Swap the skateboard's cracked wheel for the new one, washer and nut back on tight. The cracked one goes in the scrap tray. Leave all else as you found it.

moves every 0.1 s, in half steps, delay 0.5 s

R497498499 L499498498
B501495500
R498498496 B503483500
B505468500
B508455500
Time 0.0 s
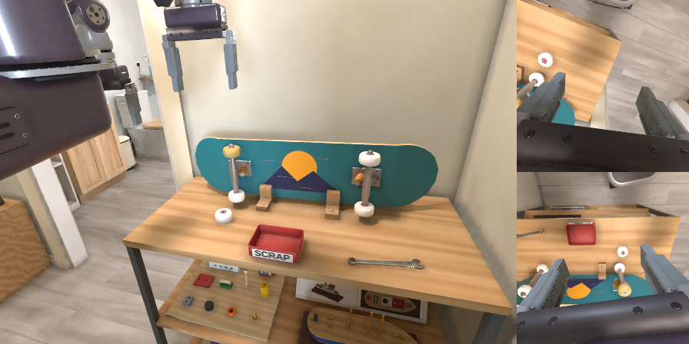C524 R472517383500600501401500513094e454403346 L408539417500600500401500512094e384426382

L514500497 B509449500
B509450500
B507457500
B505470500
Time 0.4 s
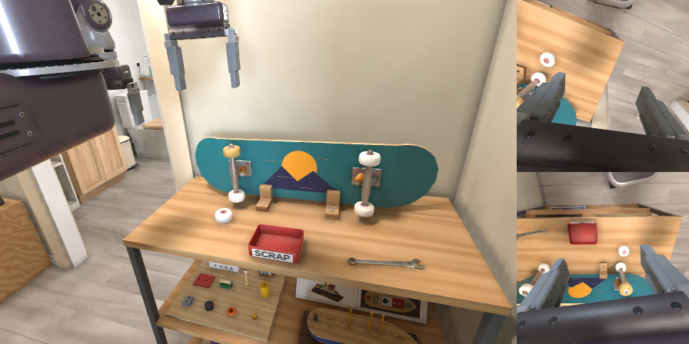C524 R477516383501600501401501513094e461403346 L413538417501600500401501512094e391426383

B502487500
hold
hold
hold
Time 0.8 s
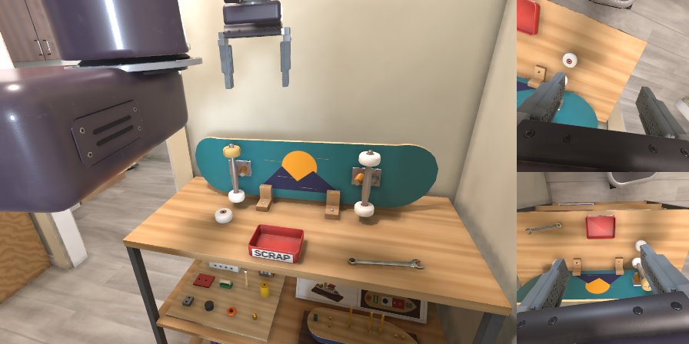C524 R501517384499600501401499513094e481403347 L437539418499600500401499512094e411426384

R509502500
hold
hold
hold
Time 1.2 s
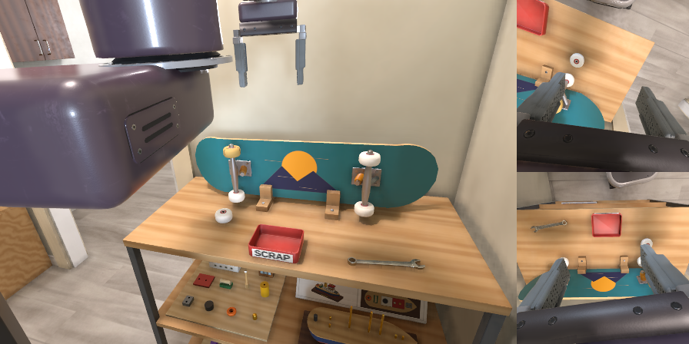C524 R501516383501600501401500513094e484403347 L437539418501600500401500512094e414426384

hold
hold
hold
R510512497500494500500 L490498494
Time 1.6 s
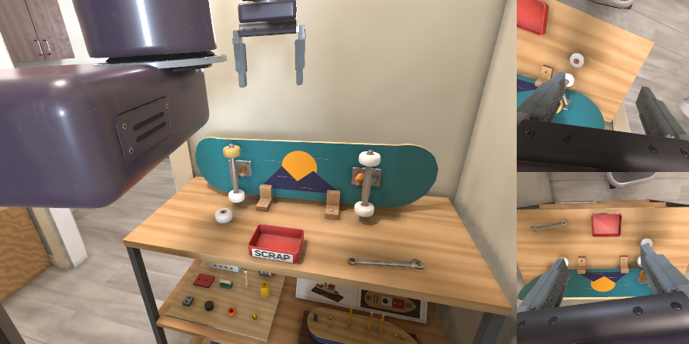C524 R503517384500600501401500513094e485403347 L439539418500600500401500512094e414426384

R523528497500486500493 L476498488
R540552495500474500500 L454498481
R553568493500464500495 L440498475
R563582490502458499500 L434498471
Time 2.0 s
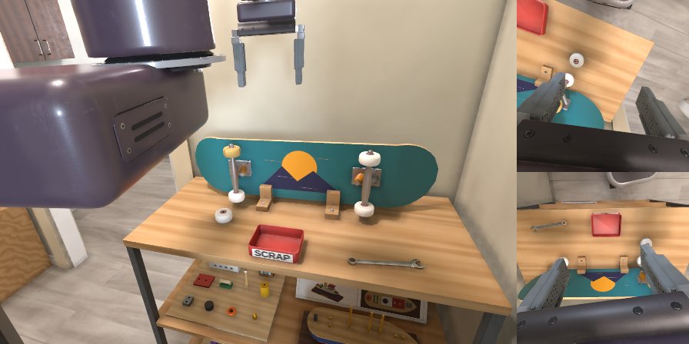C524 R502517384500600501401500513094e485403347 L438539418500600500401500512094e414426384

R568586492502454499494 L431498470
R571590490502454499500 L432498472
R571590490502454499495 L432500472
R571590490501454497500 L432498472
